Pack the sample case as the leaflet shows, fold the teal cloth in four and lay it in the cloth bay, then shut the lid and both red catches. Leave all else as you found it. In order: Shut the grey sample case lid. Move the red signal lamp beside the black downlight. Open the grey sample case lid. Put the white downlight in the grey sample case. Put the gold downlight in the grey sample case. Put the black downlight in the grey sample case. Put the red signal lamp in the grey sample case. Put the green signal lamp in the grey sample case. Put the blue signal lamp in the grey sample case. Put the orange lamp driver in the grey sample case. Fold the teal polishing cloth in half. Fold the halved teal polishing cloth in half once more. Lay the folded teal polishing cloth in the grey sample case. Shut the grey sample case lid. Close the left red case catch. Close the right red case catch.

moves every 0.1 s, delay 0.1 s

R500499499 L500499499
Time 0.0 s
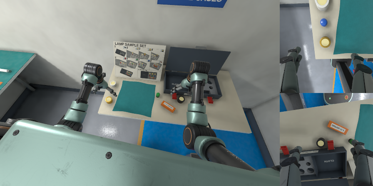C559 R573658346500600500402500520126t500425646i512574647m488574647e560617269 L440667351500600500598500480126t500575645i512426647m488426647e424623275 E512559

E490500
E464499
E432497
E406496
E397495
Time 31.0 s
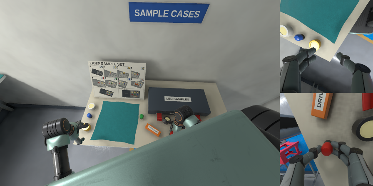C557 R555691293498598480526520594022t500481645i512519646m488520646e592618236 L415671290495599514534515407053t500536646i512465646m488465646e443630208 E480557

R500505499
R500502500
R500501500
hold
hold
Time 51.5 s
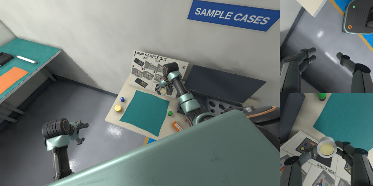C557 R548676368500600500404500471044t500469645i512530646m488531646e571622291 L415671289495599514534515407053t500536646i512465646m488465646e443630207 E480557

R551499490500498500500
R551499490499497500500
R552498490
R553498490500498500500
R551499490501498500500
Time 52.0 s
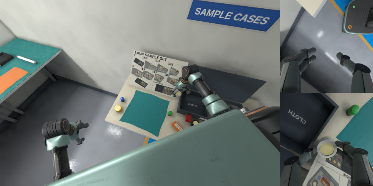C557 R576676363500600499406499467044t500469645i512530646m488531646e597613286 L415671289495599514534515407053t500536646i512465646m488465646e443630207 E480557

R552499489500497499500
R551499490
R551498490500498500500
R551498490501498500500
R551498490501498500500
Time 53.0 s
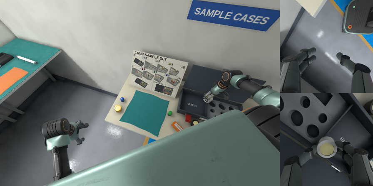C557 R631676353500600500409500459044t500469645i512530646m488531646e624584282 L414671289495599514534515407053t500536646i512465646m488465646e442630207 E480557

R526516494
R512519497500499499500
R502514498
hold
hold
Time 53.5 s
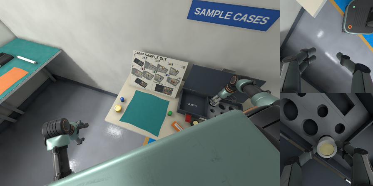C557 R644684351500600499410499457044t500469645i512530646m488531646e620590284 L414671289494599514534515407053t500536646i512465646m488465646e442630207 E480557

hold
hold
R499499499
hold
hold
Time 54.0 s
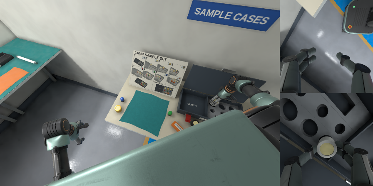C557 R644684351500600500410500457044t500469645i512530646m488531646e620591284 L414671289494599514534515407053t500536646i512465646m488465646e442630207 E480557

hold
hold
R499498498
R498498498
hold
R499498499
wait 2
R502500499
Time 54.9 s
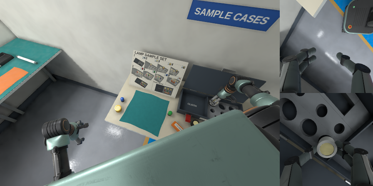C557 R643684351500600500410500457044t500469645i512530646m488531646e620590283 L414671289495599514534515407053t500536646i512465646m488465646e443630207 E480557

R503502499
R501504499
R500504499
R500506499
R500507499
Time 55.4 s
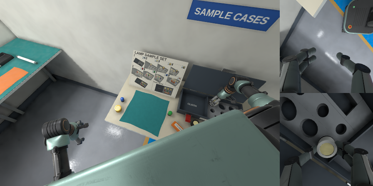C557 R644686351500600499410500457044t500469645i512530646m488531646e618592285 L414671289495599514534515407053t500536646i512465646m488465646e442630207 E480557

R499508499
R499508499
R499505499
R499501499
hold
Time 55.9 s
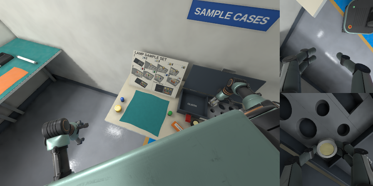C557 R644691351500600499410500457044t500469645i512530646m488531646e615596287 L414671289494599514534515407053t500536646i512465646m488465646e443630207 E480557

hold
Rt500508498i500494499m500493499
R499499499t500499500i500499500m500499500
Rt500498500i500502500m500502500
Rt500498500i500503500m500503500
Rt500497500i500504500m500505500
hold
Rm500505500
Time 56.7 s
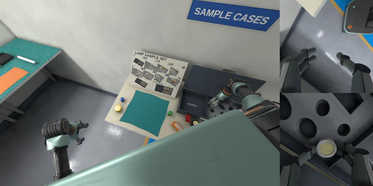C557 R644691351500600500410500457051t500465645i512533646m488532647e614596287 L414671289494599514534515407053t500536646i512465646m488465646e442630207 E480557

Rm500505500
R499495499i500501500m500506500
R499489499m500506500
R500478499m500506500
R500467498m500501500
R500468498i500501500m500498500
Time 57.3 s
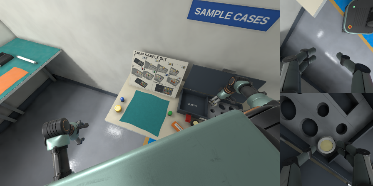C557 R645684351500600500410500457055t500464645i512534646m488538646e618593285 L414671289495599514534515407053t500536646i512465646m488465646e443630207 E480557

R499484498
R499495499
hold
hold
hold
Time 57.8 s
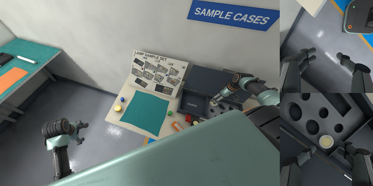C557 R644679351500600500410500457055t500464645i512535646m488536646e623585283 L414671289495599514534515407053t500536646i512465646m488465646e443630207 E480557

B500501501
B501509509
B503523522
B504539537
B505549546
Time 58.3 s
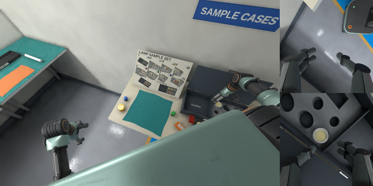C557 R642680351499600499410499457055t500464645i512535646m488536646e622585281 L412670289494599514534516407053t500536646i512465646m488465646e440630208 E480557

B505553550
B505551548
B503539537
B502523523
hold
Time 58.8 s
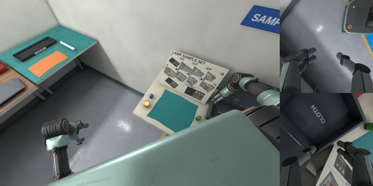C557 R646677351501600500410501457055t500464645i512535646m488536646e629585282 L416671289496599515534515407053t500536646i512465646m488465646e448630208 E480557

hold
hold
hold
hold
hold
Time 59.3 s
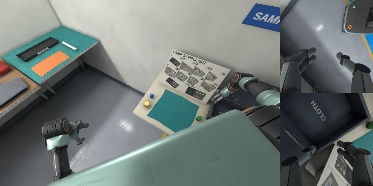C557 R644679351500600499410500457055t500464645i512535646m488536646e621585282 L414670289494599514534515407053t500536646i512465646m488465646e441630207 E480557

hold
hold
hold
hold
R479498499500502500500t500493500i500507500m500506500
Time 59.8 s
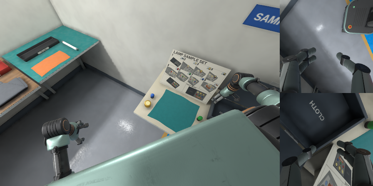C557 R644679351500600500410500457055t500464645i512535646m488536646e623585283 L414671289494599514534515407053t500536646i512465646m488465646e442630207 E480557

R457497498500505500500t500492500i500508500m500507500
R448498498500506500500
R445498499500506500500
R446499499500506500500
R446500499500506500500
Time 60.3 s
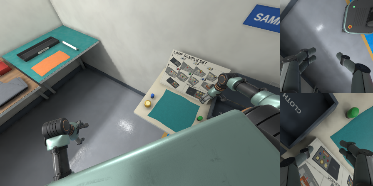C557 R622678351501600499406500465069t500456645i512543646m488542646e624585280 L414671289495599514534515407053t500536646i512465646m488465646e443630208 E480557

R446499499500506501500
R445498499501507501500
R446498499500507500500
R445499499500506500500
R446499499500506500500
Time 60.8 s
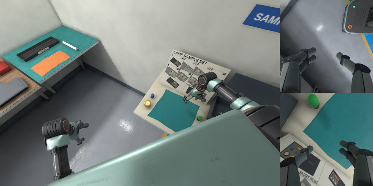C557 R593678351500600500403500476069t500456645i512543646m488543646e616599278 L414671289494599514534515407053t500536646i512465646m488465646e443630207 E480557

R445499499500506500500
R447499499500506500500
R445499499500506500500
R446499499500506500500
R447499499500506500500
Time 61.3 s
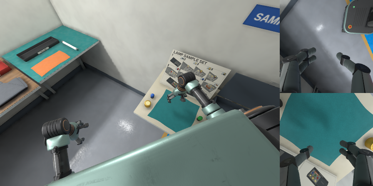C557 R564679351501600500401500488069t500456645i512543646m488543646e595618277 L415671289494599514534515407053t500536646i512465646m488465646e443630207 E480557

R447499499501506500500
R446499499501506501500
R445499499500506501500
R447499499500506500500
R446502499500506500500
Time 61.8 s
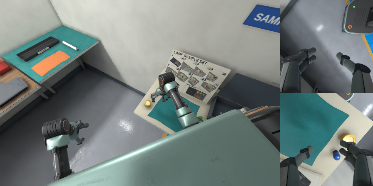C557 R535679351500600500400500499069t500456645i512543646m488543646e566628277 L415671289494599514534515407053t500536646i512465646m488465646e443630207 E480557

R450507499500506500500
R466516499500504500500
R482522499
R495517499
R500506500
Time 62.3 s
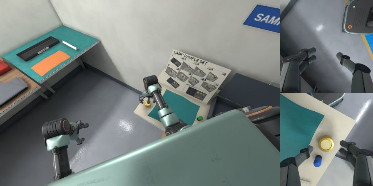C557 R517686351500600499400500506069t500456645i512543646m488543646e545627277 L415671289495599514534515407053t500536646i512465646m488465646e444630207 E480557

R501501500
hold
hold
hold
hold
R502500499
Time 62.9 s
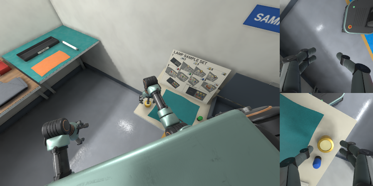C557 R516687351500600500400500506069t500456645i512543646m488543646e545627277 L415671289495599514534515407053t500536646i512465646m488465646e443630207 E480557

hold
hold
hold
R501506500
R502513500
R502514500
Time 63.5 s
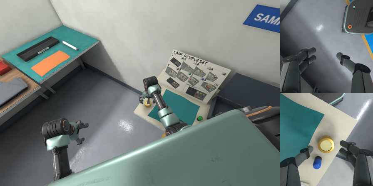C557 R517688351500600500400500506069t500456645i512543646m488543646e545628277 L415671289495599514534515407053t500536646i512465646m488465646e443630207 E480557

R501510500501500500500
R501506499
R500502498
hold
hold
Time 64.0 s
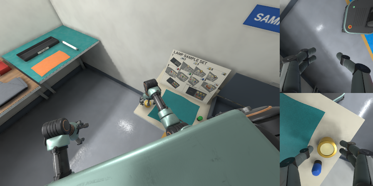C557 R517693351500600500400500506069t500456645i512543646m488543646e545628277 L415671289495599514534515407053t500536646i512465646m488465646e443630207 E480557

hold
Rt500509500i500491500m500491500
Rt500512500i500488500m500488500
Rt500512500i500488500m500488500
Rt500501500i500499500m500499500
Rt500505499i500496500m500496500
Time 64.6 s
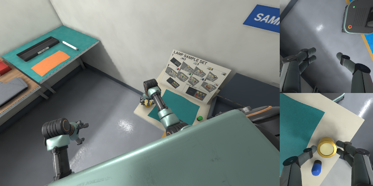C557 R517693351500600500400500506048t500467646i512532646m488532647e545628277 L415671289495599514534515407053t500536646i512465646m488465646e443630207 E480557

Rt500511498i500493499m500492499
Rt500517496i500487498m500487498
Rm500487497
R501495500t500515496i500488498m500485497
R501488500t500515496
R500481499m500486497
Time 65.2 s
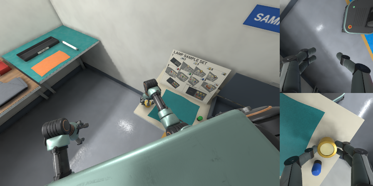C557 R517693351500600500400500506044t500470645i512529646m488531647e545628277 L415671289495599514534515407053t500536646i512465646m488465646e443630207 E480557

R500475498
R500470499
R501466499
R501471499
R500484500
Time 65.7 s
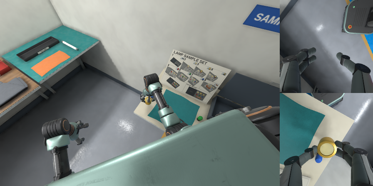C557 R517679351500600501400500506044t500469645i512529646m488531647e545628277 L415671289495599514534515407053t500536646i512465646m488465646e443630207 E480557

R500495500
hold
hold
B500497496
B499487485
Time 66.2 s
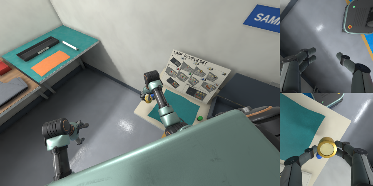C557 R517675351500600500400500506044t500469645i512529646m488531647e545627277 L415671289495599514534515407053t500536646i512465646m488465646e443630207 E480557

B498473469
B496459453
B494448440
B493443434
B493440431
